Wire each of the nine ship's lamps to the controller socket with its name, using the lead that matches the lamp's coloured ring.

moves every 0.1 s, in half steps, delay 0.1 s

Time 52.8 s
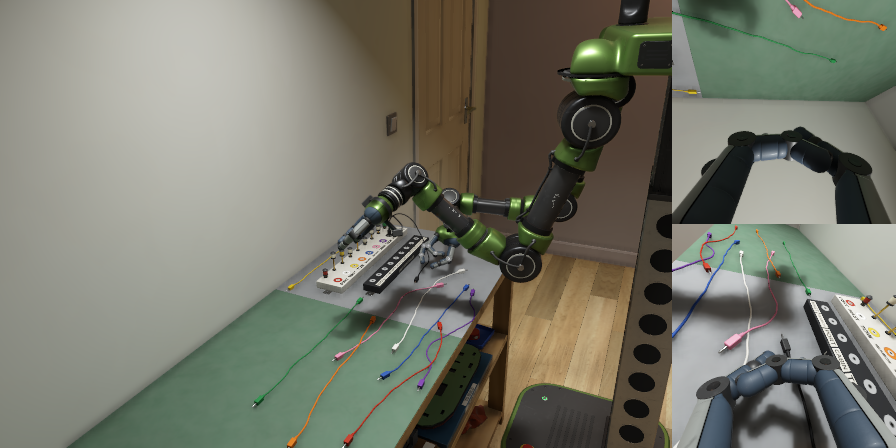C523 R560695621434550444425466557000t500482645i512479597m488520647e667659641 L495640545426566489485468406000t500518645i512521597m488480647e607658548

R445528462500498500500
R454530466
R470530479500496500500
R486528488
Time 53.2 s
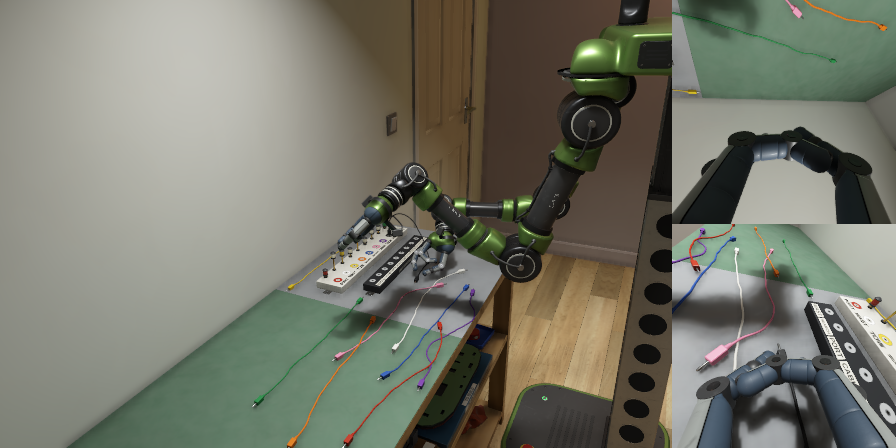C523 R552700616435550443425466556000t500482645i512479597m488520647e659657641 L495640545426566489485468406000t500518645i512521597m488480647e607658548

R496526496
R501522498
hold
R502510501t500499501
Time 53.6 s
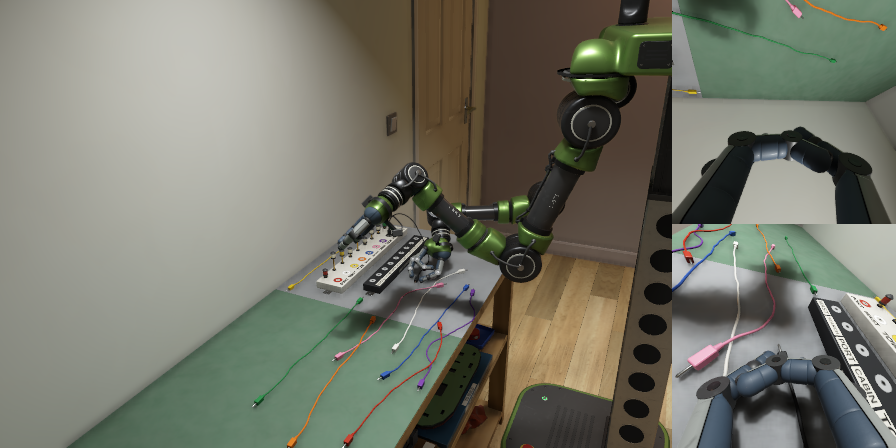C523 R550703614435549442424466555000t500484645i512479597m488520647e657656641 L495639545426566489485468406000t500518645i512521597m488480647e607658548

Rt500497501
Rt500495502
Rt500493503
Rt500492504
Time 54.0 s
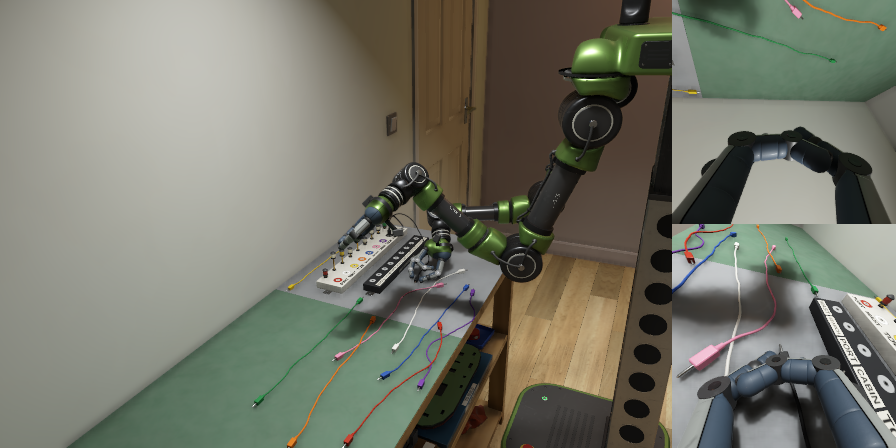C523 R550703614435549441424466555000t500484645i512479597m488520647e657656641 L495639545426566489485468406000t500518645i512521597m488480647e607658548

Rt500496501m500484495
Rt500515497m500483494
Rt500519495m500484494
Rm500485494
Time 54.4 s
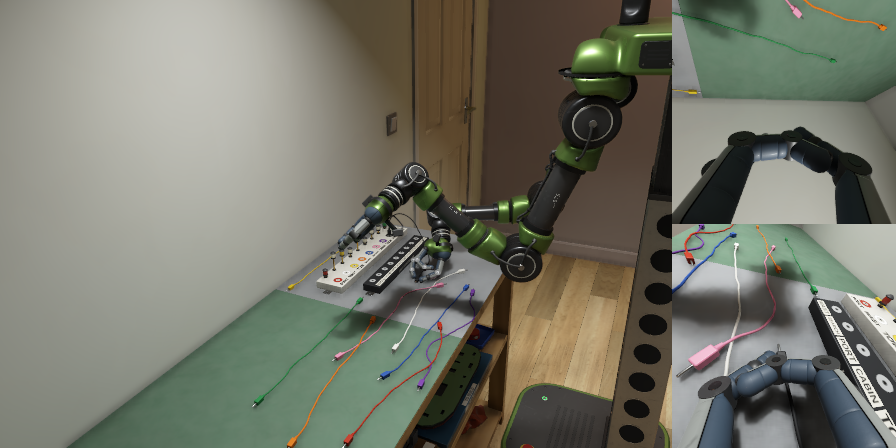C523 R550704614435549441424466555000t500488645i512479597m488509643e657656641 L495640545426566489485468406000t500518645i512521597m488480647e606658548

Rt500514495m500485493
Rt500514494
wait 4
R502494501
R502482501
